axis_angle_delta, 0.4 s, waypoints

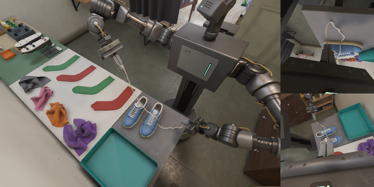R 475 -255 455, 4 62 -78, 100 -7 0, 1. L 363 123 108, -10 -70 -71, 99 -15 1, 0. Base. Camera 767 148 920, -41 -39 -83, -65 76 -4

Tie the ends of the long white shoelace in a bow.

right position: -1.0 4.8 1.8; rotation: -0.71 -0.19 -0.68 1.4; gripper: 0.0
left position: -5.1 -2.2 -6.7; rotation: 0.91 -0.14 -0.39 5.5
base: 0.0 0.0 0.0
